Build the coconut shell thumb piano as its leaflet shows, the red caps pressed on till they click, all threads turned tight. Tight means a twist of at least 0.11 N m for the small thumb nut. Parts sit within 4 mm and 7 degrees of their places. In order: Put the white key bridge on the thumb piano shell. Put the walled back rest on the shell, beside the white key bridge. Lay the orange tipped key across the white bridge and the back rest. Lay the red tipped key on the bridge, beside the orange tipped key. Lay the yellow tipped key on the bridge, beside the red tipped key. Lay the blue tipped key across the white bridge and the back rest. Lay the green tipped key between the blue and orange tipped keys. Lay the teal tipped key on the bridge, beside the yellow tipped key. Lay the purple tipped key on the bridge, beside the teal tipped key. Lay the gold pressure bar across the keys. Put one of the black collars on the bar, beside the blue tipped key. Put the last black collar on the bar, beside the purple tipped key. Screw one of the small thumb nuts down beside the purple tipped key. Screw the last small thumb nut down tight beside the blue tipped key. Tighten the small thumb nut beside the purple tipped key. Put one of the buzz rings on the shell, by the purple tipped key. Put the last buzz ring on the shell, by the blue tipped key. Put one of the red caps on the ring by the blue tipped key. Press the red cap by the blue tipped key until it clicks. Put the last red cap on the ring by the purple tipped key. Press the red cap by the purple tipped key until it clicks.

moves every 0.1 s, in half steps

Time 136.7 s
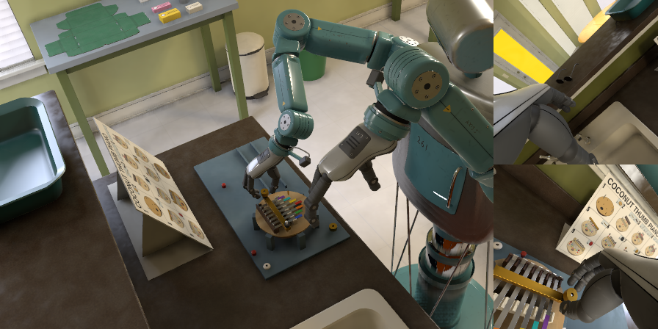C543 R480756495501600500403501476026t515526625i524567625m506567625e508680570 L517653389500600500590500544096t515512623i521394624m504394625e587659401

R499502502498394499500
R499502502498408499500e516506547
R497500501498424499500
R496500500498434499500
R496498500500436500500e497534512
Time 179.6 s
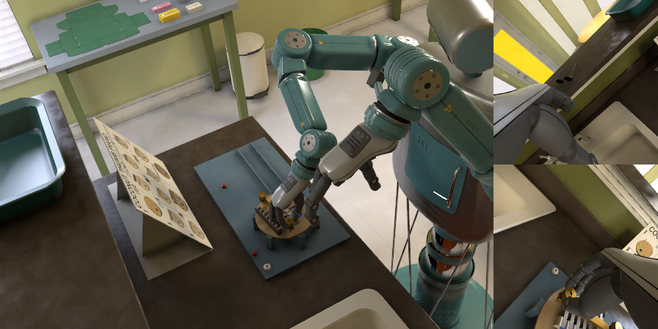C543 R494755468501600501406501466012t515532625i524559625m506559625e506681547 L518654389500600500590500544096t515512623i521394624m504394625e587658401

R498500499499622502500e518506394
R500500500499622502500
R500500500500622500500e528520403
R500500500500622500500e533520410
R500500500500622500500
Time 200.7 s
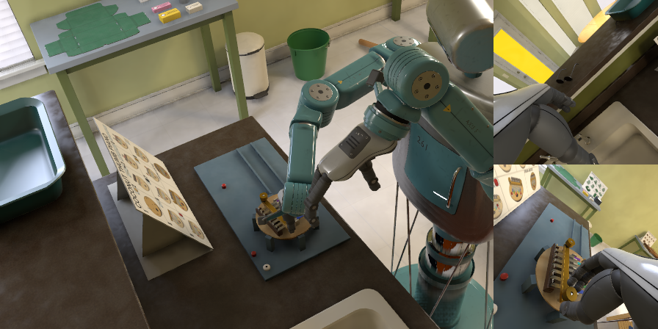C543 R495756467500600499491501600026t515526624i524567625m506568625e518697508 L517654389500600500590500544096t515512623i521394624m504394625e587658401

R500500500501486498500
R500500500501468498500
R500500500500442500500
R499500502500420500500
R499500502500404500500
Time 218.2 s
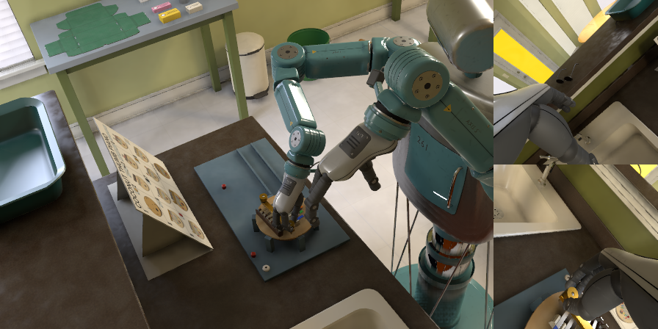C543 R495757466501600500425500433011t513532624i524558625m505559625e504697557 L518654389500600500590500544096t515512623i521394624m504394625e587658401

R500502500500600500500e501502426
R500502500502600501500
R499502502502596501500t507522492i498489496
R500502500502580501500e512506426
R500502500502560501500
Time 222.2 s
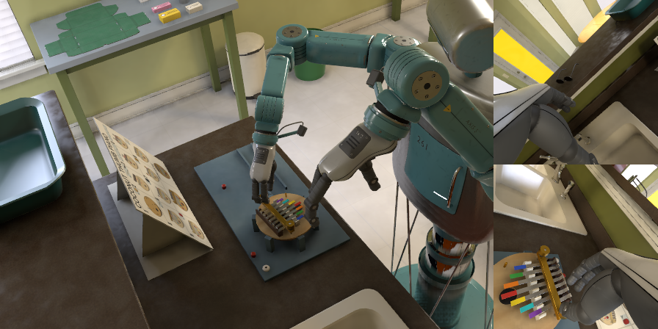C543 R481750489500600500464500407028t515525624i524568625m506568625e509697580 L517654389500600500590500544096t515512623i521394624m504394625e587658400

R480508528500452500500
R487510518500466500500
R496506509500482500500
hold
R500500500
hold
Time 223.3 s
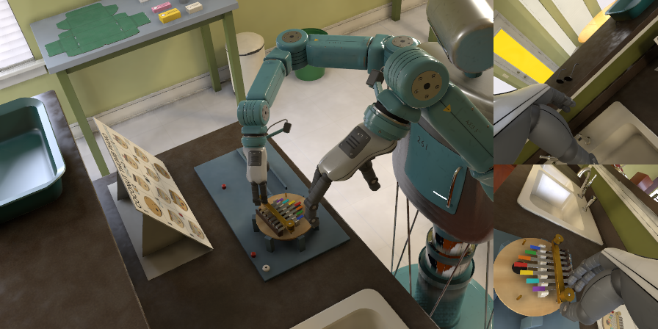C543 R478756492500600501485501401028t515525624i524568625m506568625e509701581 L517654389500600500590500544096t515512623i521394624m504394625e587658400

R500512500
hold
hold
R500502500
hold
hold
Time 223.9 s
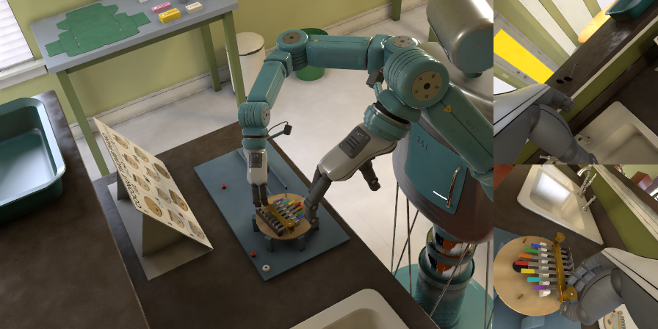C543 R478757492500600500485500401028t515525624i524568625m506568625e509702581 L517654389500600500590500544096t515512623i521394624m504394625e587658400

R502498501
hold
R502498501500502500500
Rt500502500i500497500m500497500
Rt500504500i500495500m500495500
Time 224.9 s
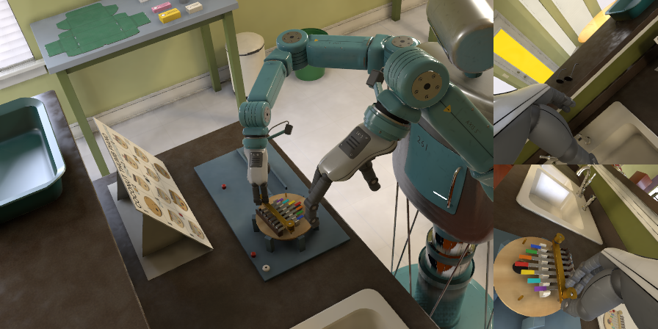C543 R478756492500600500484500401016t515530625i524560626m506563626e509701581 L517654389500600500590500544096t515512623i521394624m504394625e587658400

Ri499497499m500496498
Rt501511496i498494498m500491497
Rt502515494i498492497m500490496
R500502500500504500500
R500502500500524500500t501515495i499491497m499491496
R500504500500546500500m499491497e504484511
R502504501500564500500
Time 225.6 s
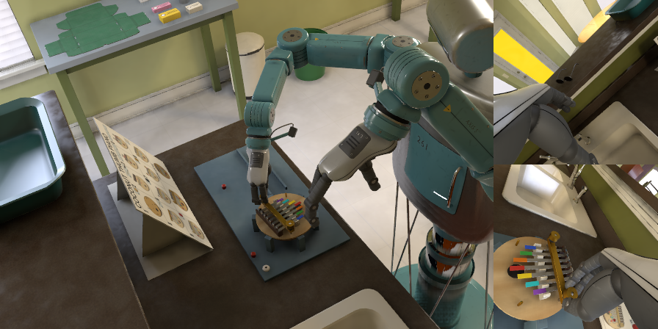C543 R479757492500600500468500405012t514532623i525558625m506560625e509700582 L517654389500600500590500544096t515512623i521394624m504394625e587658400

R502504501500576500500t503516495e500514500
R499502502500576500500t506519494i497491497m500489496e497532492
R497502501497570501500t507521493i497490497m500487495
R497502501499552502500t508521493
R499502502500528500500i497490496
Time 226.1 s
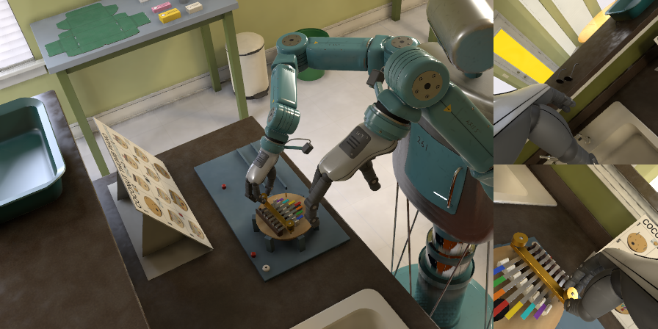C543 R479757492499600499420499440011t511533623i524557625m507560626e509704580 L518653389500600500590500544096t515512623i521394624m504394625e587658401

Rt508522492
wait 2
Rt507518494i498492497m499490495
Rt503507498i499497499m499496498
Rt500499500i500501500m500501500
Rt500499500i500501500
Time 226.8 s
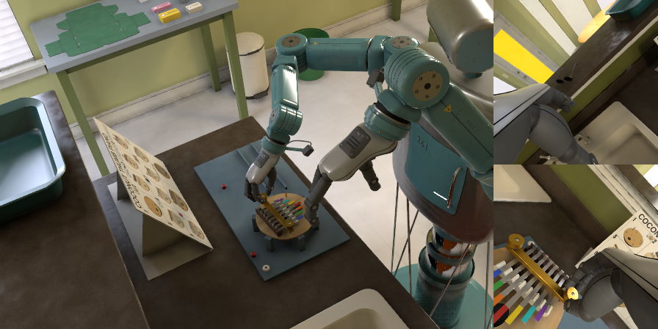C543 R479757492500600500418500443014t511531623i525559625m507562626e508704579 L517654389500600500590500544096t515512623i521394624m504394625e587658401

Rt500498500i500502500m501501500
Rt501498500i500502500m500502500
Rt501495500i500506500m500506500
Rt502495501i499507500m499506500
Rt503497501i499507500m500504500
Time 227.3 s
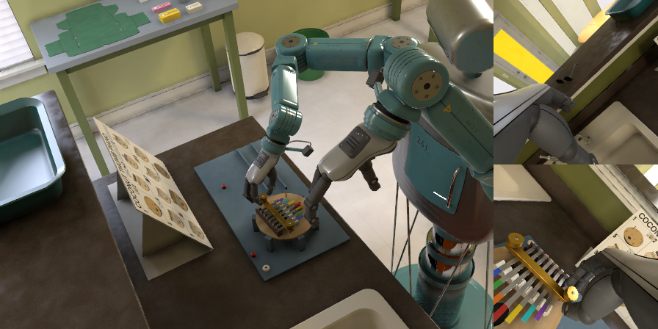C543 R479757492500600500418500443026t512526624i524566625m507568626e508704579 L517654389500600500590500544096t515512623i521394624m504394625e587659401

Ri499503500m500501500
Rm500499499
Ri500499500
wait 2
R498498499500486500500
R498498499500472500500
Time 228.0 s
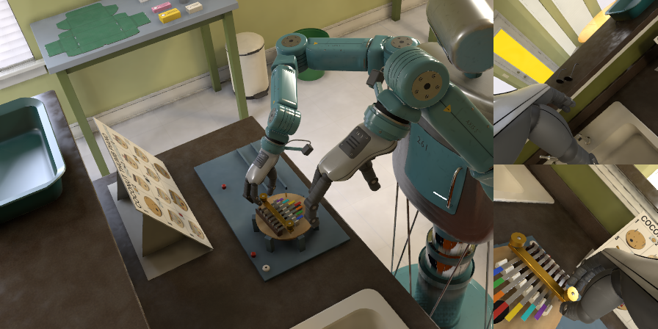C543 R478757492500600500422500438026t514526625i524567625m507567625e508704580 L517654389500600500590500544096t515512623i521394624m504394625e587658401

R499498502500452500500
R501500503503434499500
R499500502500422500500
R498500499500418500500
R498500499500420500500
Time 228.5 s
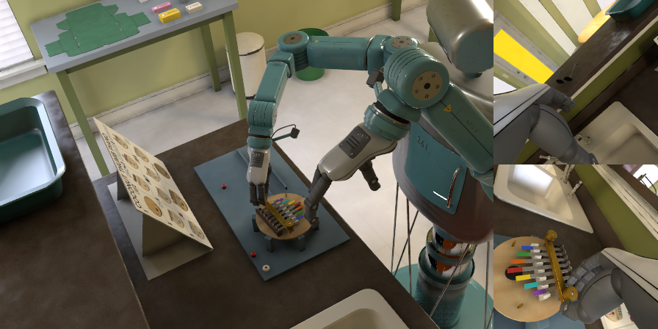C543 R478757492500600501473501404026t514526625i524567625m507567625e510704583 L517653389500600500590500544096t515512623i521394624m504394625e587659401

R501500498500424500500
R501500498498440499500
R500500500498458499500t501503500i500498500m500499500
R500500500500476500500t501506500i500495500m500496500
Ri500495500
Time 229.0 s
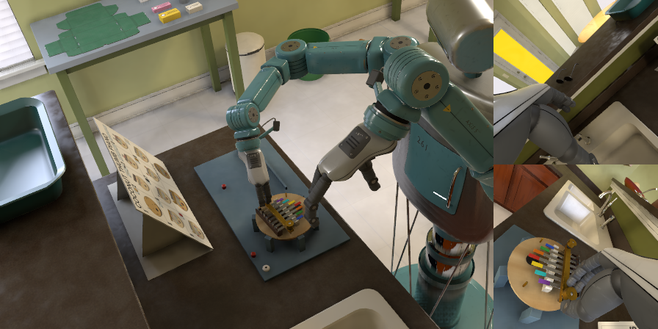C543 R478757492500600500513500401020t515529625i524564625m507565625e508707577 L517654389500600500590500544096t515512623i521394624m504394625e587659401

Rt500505500i500495500m500496500
Rt500500499i500495500m500496501
Ri500495500m500496501
Ri500499500m500498500
Rt501510498i499497498m500497498
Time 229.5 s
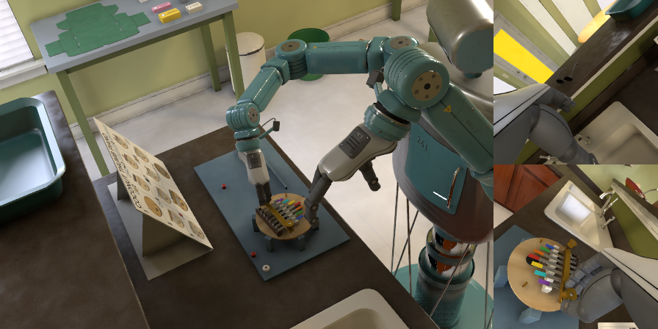C543 R478757492500600500513500401016t515529624i524560626m507561626e508707577 L517654389500600500590500544096t515512623i521394624m504394625e587658401

Rt502519495i498493497m499494496
Rt502526492i498489496m499491495
R500500500500502500500t502523492
R501502498500520500500i498488496m500491496e503488512
R501504498500542500500
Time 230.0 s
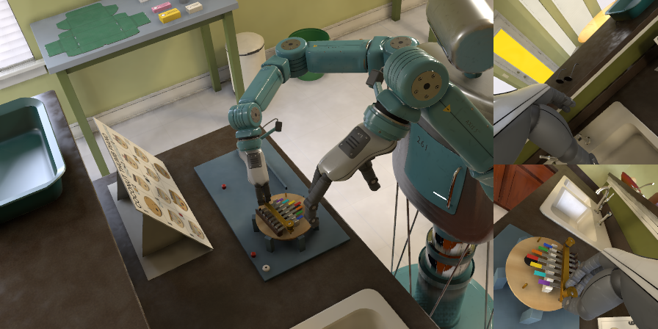C543 R478757492500600500503500400012t514533624i524559625m506560624e508706578 L517654389500600500590500544096t515512623i521394624m504394625e587659401

R500504500500564500500
R500504500500578500500
R499504502500584500500e508500517
R497504501500588500500t508521492m499489495
R497502501499584502500
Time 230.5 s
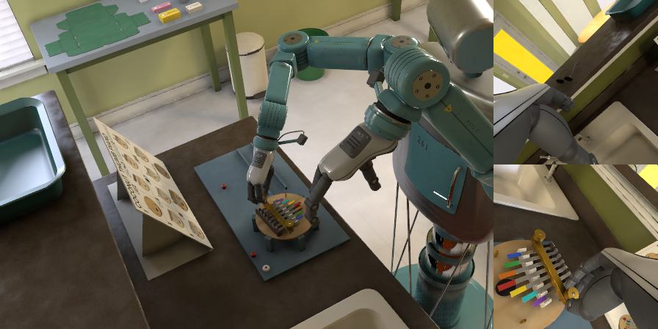C543 R479757492501600500438500422011t510534623i524558625m506562625e510704583 L518653389500600500590500544096t515512623i521394624m504394625e587658400

R497502501499572502500t510521492
R497502501500552500500
R497502501500526500500t511521492
hold
hold
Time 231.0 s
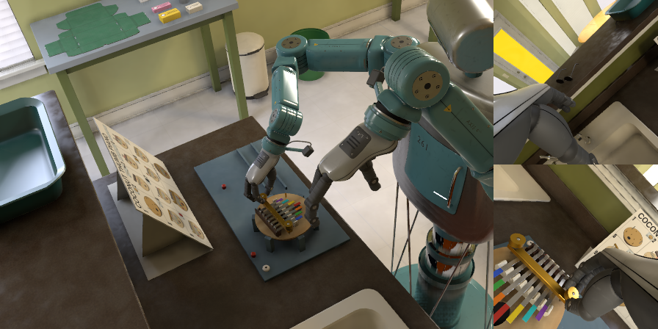C543 R479757492500600500418500443011t510534623i524558625m506561625e508705579 L517653389500600500590500544096t515512623i521394624m504394625e587658400

Rt510517494i498492497m500491496
Rt504507499i499497499m500496499
Rt500499500i500501500m500501500
Rt500499500
Rt500499500i500502500m500502500
Rt501498500i500502500m500502500
Rt501496500i500506500m500505500
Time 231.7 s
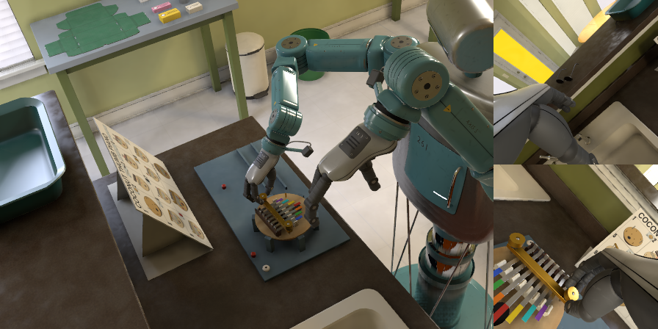C543 R478757492500600500417500444016t510531624i525561625m506564625e508705579 L517654389500600500590500544096t515512623i521394624m504394625e587658400

Rt504495500i499507500m500504500
Rm500502500
Rt504498501i499502500
hold
hold
R500490500
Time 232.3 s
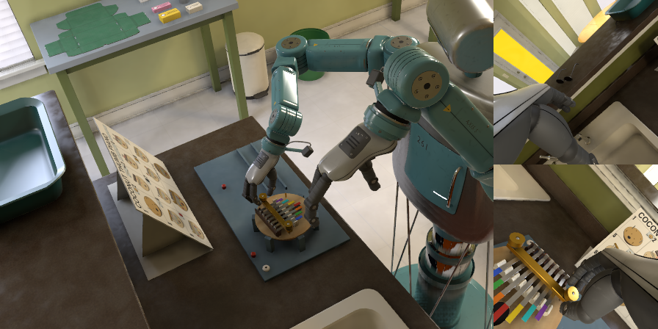C543 R478757492500600500417500444026t515526624i524567625m506567625e508705579 L517654389500600500590500544096t515512623i521394624m504394625e587658400

R501478503
R501460507500504500500
R503450512501506498500
R502460519500510500500
R502480523500512500500
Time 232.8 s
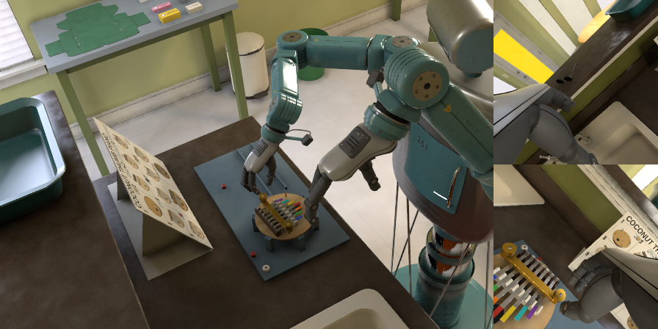C543 R479748495500600500415500447026t515526625i524567625m506567625e509701581 L517653389500600500590500544096t515512623i521394624m504394625e587658400

R501494516
hold
R500500500
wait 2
Rt500499500i500502501
Rt500491501i499511502m499493496
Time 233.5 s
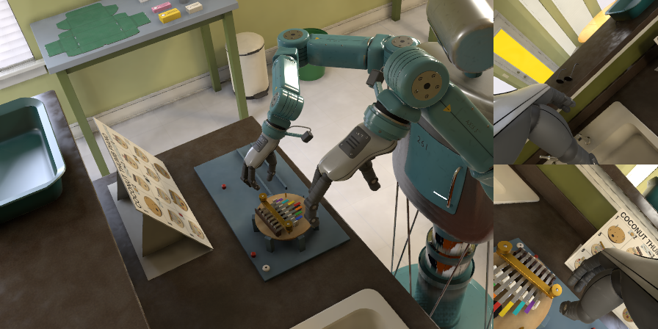C543 R479747497500600500413500450027t515526625i524569626m506567625e509701582 L517654389500600500590500544096t515512623i521394624m504394625e587658400

Rt500478502i497525502m499481478
Rt501468499i495531499m500476459
Rt501471497i495526496m499486458
Ri496515496m501496473
Rt500491498i496506498m501500489
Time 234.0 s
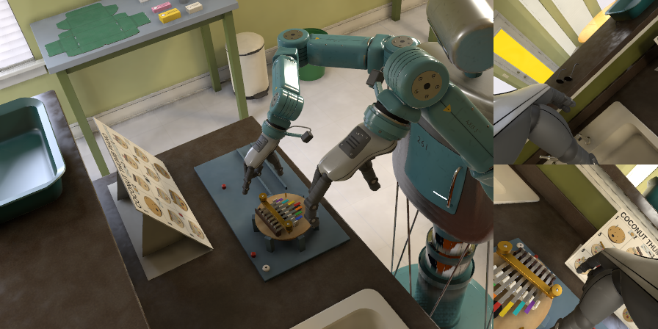C543 R479747497500600500413500450069t515490623i518605624m506544577e509701582 L517654389500600500590500544096t515512623i521394624m504394625e587658400

Rm501500496
hold
Rm500500499
R501500507500504500500t500510502i500495502
R503496517500508500500t500512502i500490502
R504504530500514500500t500512501i500489501
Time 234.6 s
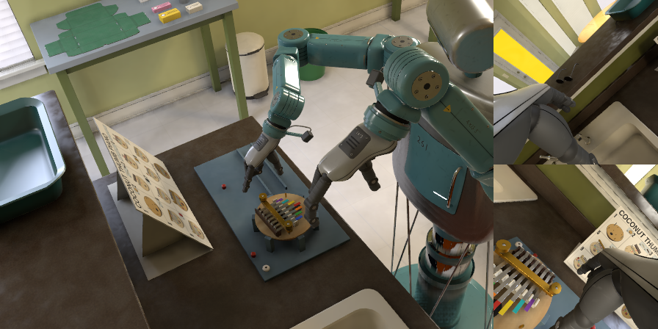C543 R479747498500600500412500453061t515495625i515600625m506544574e510701583 L517654389500600500590500544096t515512623i521394624m504394625e587658400

R506522545500522500500t500509498i500488497
R506546549500524500500t500509492i500490492
R506566545500520500500t500511486i500488485
R505580533502516501500t501511484i501489485e509522518
R503584521500510500500t501510489i501490490
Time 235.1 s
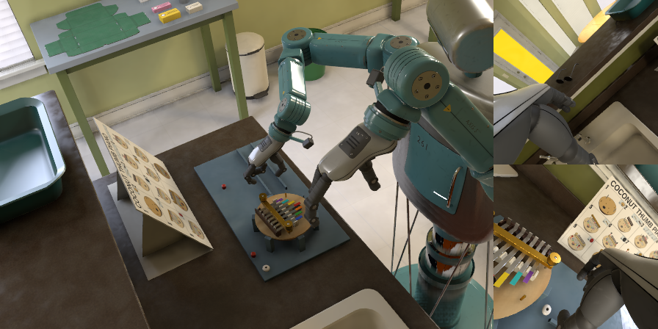C543 R481760509500600500405500469034t516513612i516579611m506543574e513706590 L517654389500600500590500544096t515512623i521394624m504394625e587659400

R501572512500506500500t501512494i501490496
R500554504t500505498i500498499m500500499
R500532500t500501499i500499500m500500501
R500514500t500501500i500498500m500500501
Rt500502500
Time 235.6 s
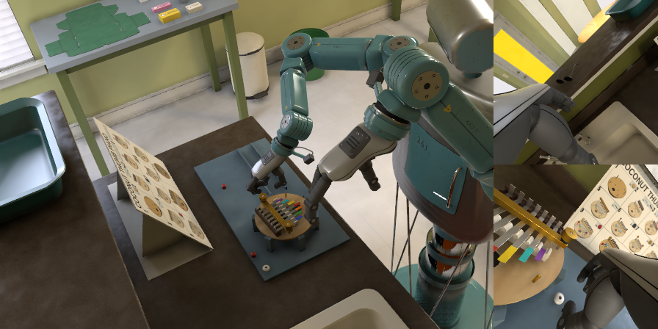C543 R481772511500600500404500472022t517521606i517572608m506543575e514710590 L517654389500600500590500544096t515512623i521394624m504394625e587658401

Rt500503500
Rt500503499i500497499m500500499
R500502500t500501500i500499500
R498518499t500501499i500497499
R498536499t501500500i500501500
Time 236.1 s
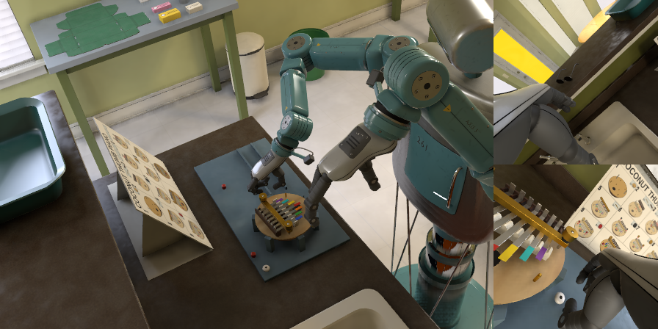C543 R481774511500600500404500472017t517524606i517569607m506543574e514711590 L517653389500600500590500544096t515512623i521394624m504394625e587658401

R498544499
R500542500t500500501
R500534500
R500524500
R500514500
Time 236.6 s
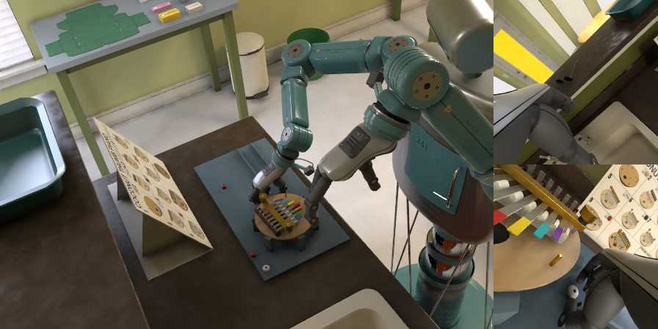C543 R481783511500600500404500472017t517525607i517570607m506543574e514715588 L517654389500600500590500544096t515512623i521394624m504394625e587659401

hold
Ri500500501
Rt500503500i500498501
Rt501505500i501496501
Ri501495500
